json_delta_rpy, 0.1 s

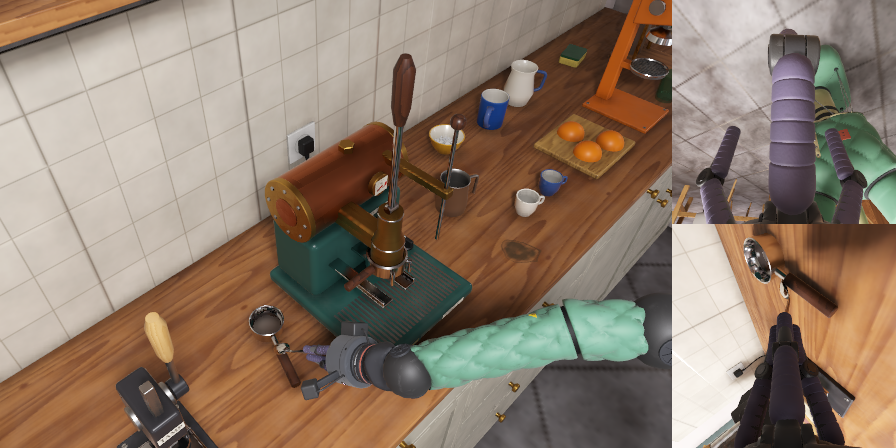R 741 -428 99, 63 -50 -60, -66 7 -75, 5. L 571 -16 55, 0 0 -100, 0 -100 0, 102. Camera 690 138 995, 1 -71 -71, -100 -2 0

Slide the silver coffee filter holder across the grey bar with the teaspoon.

{"right": {"position": {"x": -9.2, "y": 9.1, "z": 1.3}, "rotation": {"roll": 0.5, "pitch": 0.4, "yaw": 0.6}, "grip": 0.00}}
